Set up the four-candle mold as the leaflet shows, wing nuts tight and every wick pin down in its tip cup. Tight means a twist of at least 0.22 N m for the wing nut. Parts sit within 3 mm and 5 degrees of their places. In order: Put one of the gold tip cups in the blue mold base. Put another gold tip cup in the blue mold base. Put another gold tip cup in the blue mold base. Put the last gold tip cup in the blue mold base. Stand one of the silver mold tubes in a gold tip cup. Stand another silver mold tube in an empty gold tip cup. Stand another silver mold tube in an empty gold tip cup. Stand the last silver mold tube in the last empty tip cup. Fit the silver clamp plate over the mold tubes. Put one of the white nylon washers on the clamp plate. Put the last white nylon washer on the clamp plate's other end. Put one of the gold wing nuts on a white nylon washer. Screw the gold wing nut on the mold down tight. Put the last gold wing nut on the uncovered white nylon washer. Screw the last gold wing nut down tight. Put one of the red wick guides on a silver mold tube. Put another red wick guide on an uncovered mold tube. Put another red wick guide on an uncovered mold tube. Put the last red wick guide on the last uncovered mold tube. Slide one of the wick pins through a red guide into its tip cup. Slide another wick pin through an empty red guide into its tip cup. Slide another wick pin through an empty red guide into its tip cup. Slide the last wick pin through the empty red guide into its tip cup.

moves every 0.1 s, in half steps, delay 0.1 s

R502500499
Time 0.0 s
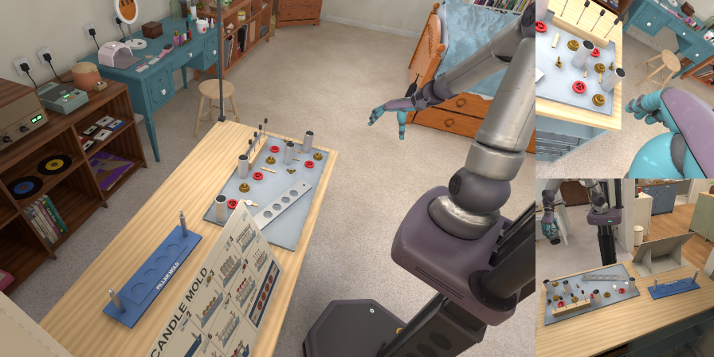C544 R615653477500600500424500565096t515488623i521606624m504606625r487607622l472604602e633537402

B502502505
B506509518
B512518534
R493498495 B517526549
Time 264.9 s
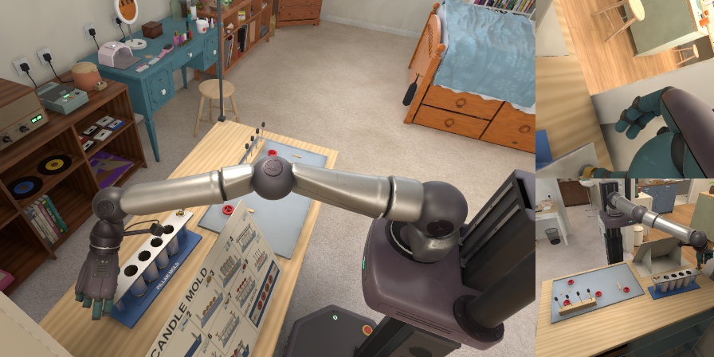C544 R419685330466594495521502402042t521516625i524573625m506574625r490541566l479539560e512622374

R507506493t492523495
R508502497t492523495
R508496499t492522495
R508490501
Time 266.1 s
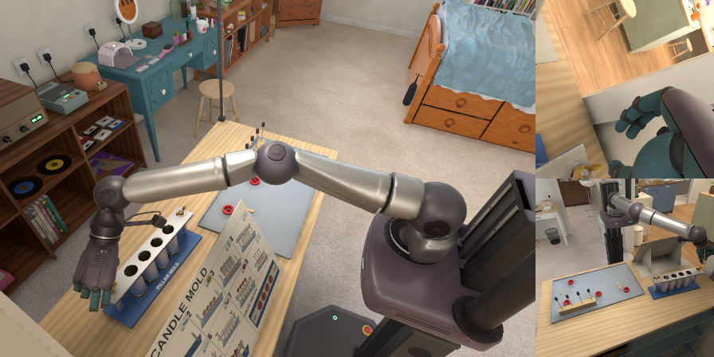C544 R420677332468595496513500401033t514525624i524573625m506574625r490541566l479539560e514616381

R501492506500542488500
R501496508500542488500
R501498508498542488500
R499498508498542488500
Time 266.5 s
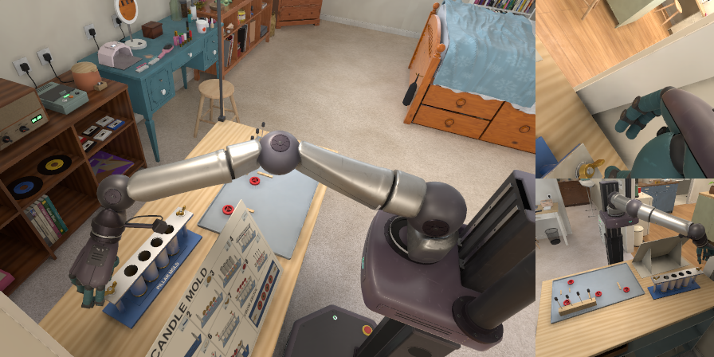C544 R420676334476597503487500401038t515521624i524573625m506574625r490541566l479539560e516610385

R501500508496542488500e506484511
R499498508496542488500e505484507
R499500508496542488500e507482505
R499500508494542491500e502480502
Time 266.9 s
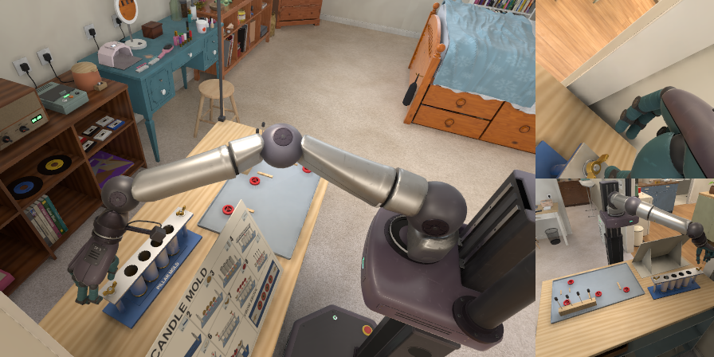C544 R420676335483598506466500406038t515521624i524573625m506574625r490541566l479539560e516608387

R501500508494544491500e502478502
R502500510494544491500e502478500
R502500510494542491500e503474495
R500500510493542491500
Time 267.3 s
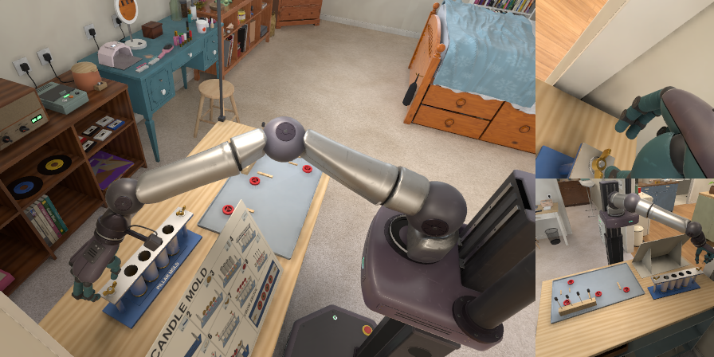C544 R419677336492599506441500419038t515521624i524573625m506574625r490541566l479539560e518602387

R499500508491542491500
R499500508491542491500
R502500510491542491500
R502500510493536493500
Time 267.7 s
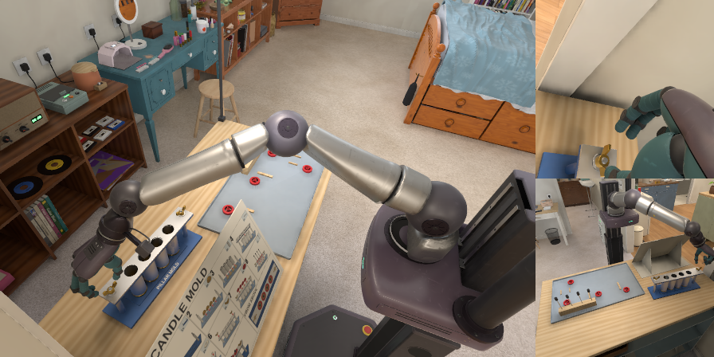C544 R419677337497600503425500433038t515521624i524573625m506574625r490541566l479539560e518599386

R503498508495524497500
hold
hold
hold
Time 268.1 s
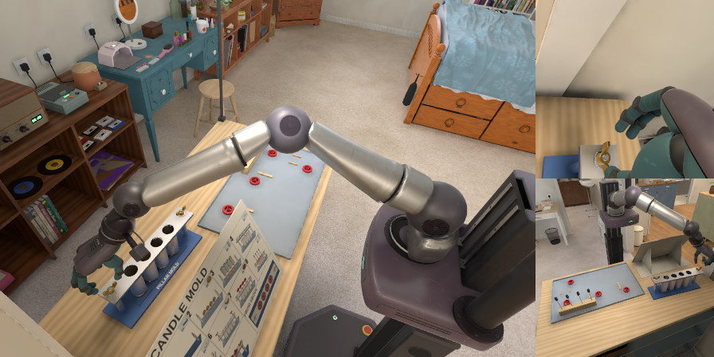C544 R419677338500600500417500444038t515521624i524573625m506574625r490541566l479539560e519595385

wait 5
R504498501
hold
hold
hold
R502498502500488500500t500501500
R502500502500474500500t501510498i499496499m500496499r500500499l500501499
R502502502500466500500t500504500i500496500m500496500r500499500
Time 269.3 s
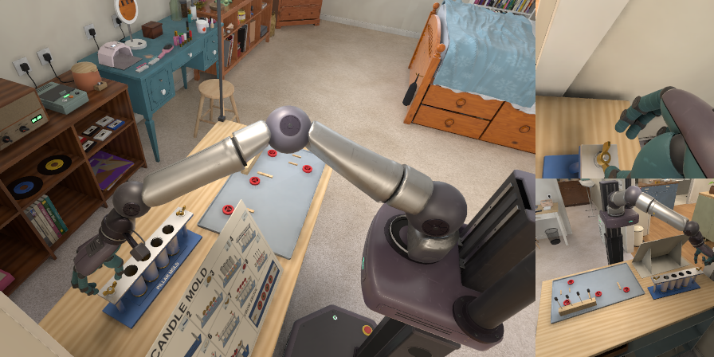C544 R419677338500600500419500441037t515521624i524573625m506574625r490541566l479539560e519595385

R502502502498462500500t501509499i500496500m500496500r500500499
R504500501498462500500t502519495i499491498m499491498r500500497l500500498
R505500503500462500500t500502500i500499500m500499500r500501500l501500500
R506500501503462504500t499492502i500502501m500502501r500500501
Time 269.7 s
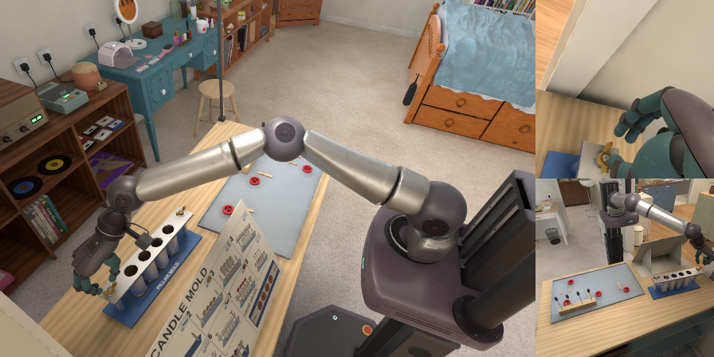C544 R419678338500600500433500426013t516537621i523565624m506566624r490540564l478539558e517603387

R506502501503462506500l500500501
R506502501506462509500m500502501l500500501
R507502503506462511500
R506500501506462513500
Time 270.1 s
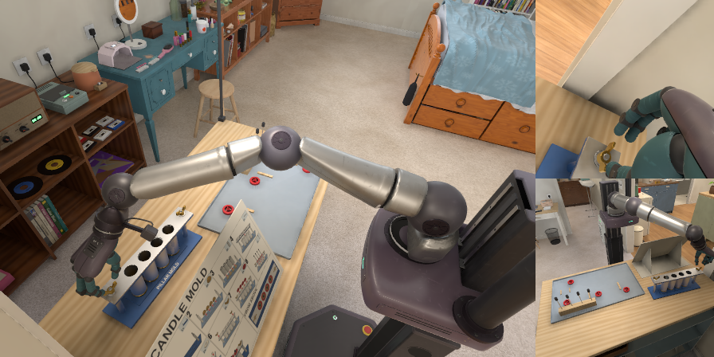C544 R419678338496600502451500413029t515525624i523569625m506570625r490540566l479539559e516608385

R506500501506462513500
R506502501504462515500
R509504503505462517500
R509502505503462520500
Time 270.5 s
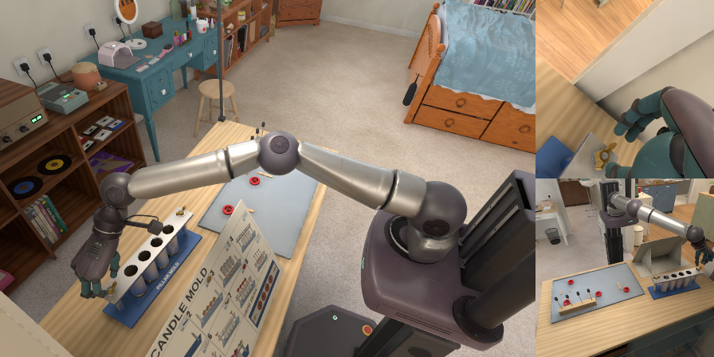C544 R420679338487599504472500404030t515525624i523569625m506570625r490540566l479539560e515611384

R509500505503462520500
R507502505503462520500
R507502503501462520500
R507504505501462520500
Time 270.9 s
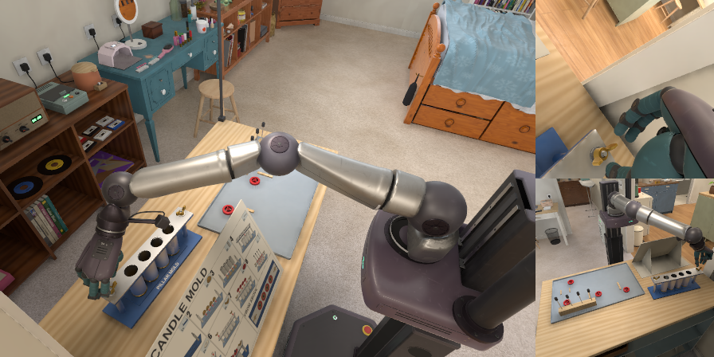C544 R420679339475597502493500400030t515525624i523569625m506570625r490540566l479539560e516613386

R507502505499462520500e501530506
R507502507497462521500
R507504507495462521500
R505504505495462521500
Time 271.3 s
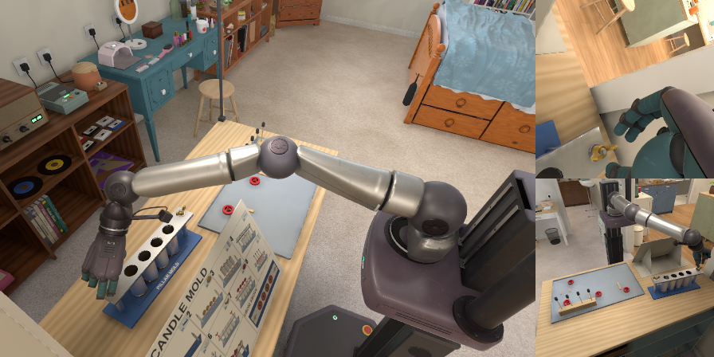C544 R420680339463593493518500402030t515525624i523569625m506570625r490540566l479539560e516618388

R505504505495464519500
R505516503496474513500
R505526503
R504534501
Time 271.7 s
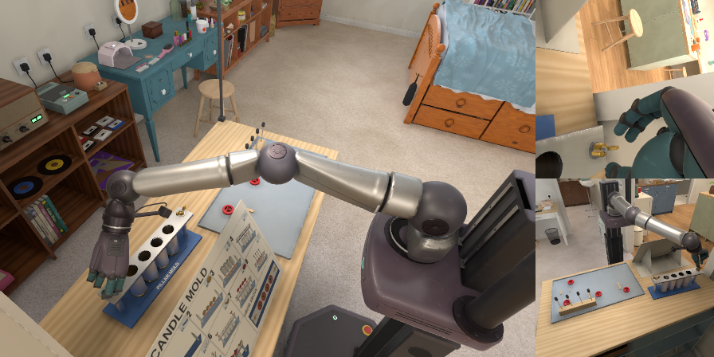C544 R420682339458589485533500406030t515525624i523569625m506570625r490540566l479539560e516621387

R504532501
R504522501
hold
hold
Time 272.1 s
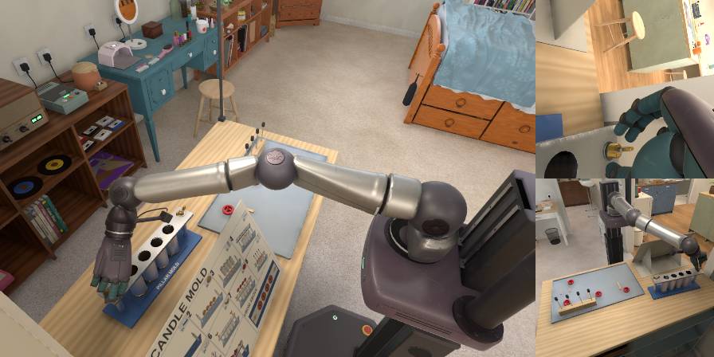C544 R420687339457589484534500406030t515525624i523569625m506570625r490540566l479539560e515624386

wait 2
Rt500506500i500495500m500495500
hold
Rt500505500m500495500
Rt501507498i500497499m500497499
